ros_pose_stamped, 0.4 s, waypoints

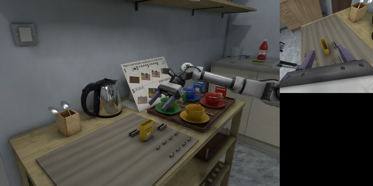R 719 108 144, -13 82 -55, 99 14 -1, 76. Base. Camera 114 521 461, 83 -45 -34, -48 -88 -1
pose: {position: {x: 0.7190, y: 0.1082, z: 0.1438}, orientation: {x: -0.580, y: -0.664, z: -0.304, w: 0.361}}
gripper: {position: 0.0765}
base: {forward: 0.0000, left: 0.0000, turn_left: 0.000}

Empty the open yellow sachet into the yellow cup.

pose: {position: {x: 0.7109, y: 0.1487, z: 0.1285}, orientation: {x: -0.480, y: -0.692, z: -0.312, w: 0.439}}
base: {forward: 0.0001, left: -0.0001, turn_left: 0.000}
